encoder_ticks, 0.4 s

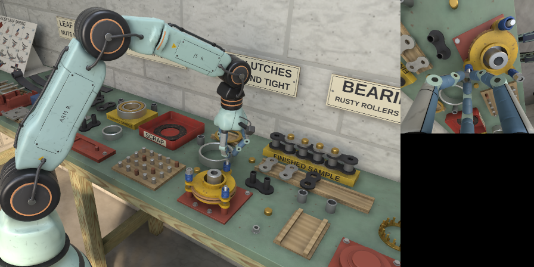R joints 28 18 90 6 61 -156, 444 -230 137, 1 -1 -100, -59 81 -1, 12, tips 0 -14 146, 12 7 146, -12 7 146. Torso joints 160. Base. Camera -337 -685 707, 71 51 -49, 59 -81 0
2363,2254,3073,2113,2747,272,12,0,-14,146,12,7,146,-12,7,146,160,0,0,2048

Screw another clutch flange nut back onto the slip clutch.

2355,2256,3090,2112,2731,166,0,0,-2,140,-4,-2,137,3,-1,136,160,0,0,2048
